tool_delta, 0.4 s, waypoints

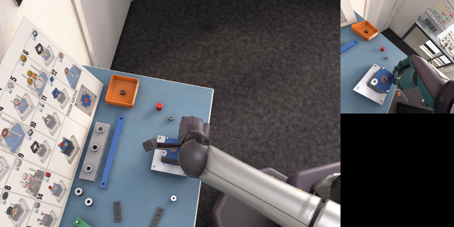R 86 819 299, -1 100 -1, 12 1 99, 7, tips 15 35 124, 24 58 126, 6 56 125, -10 43 56, -22 42 51. Base. Camera 925, 5 91 42, 100 -6 0

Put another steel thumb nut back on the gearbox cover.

R501499499499500627493t501508498i499496499m500496498r500500500l500500500 B500500500
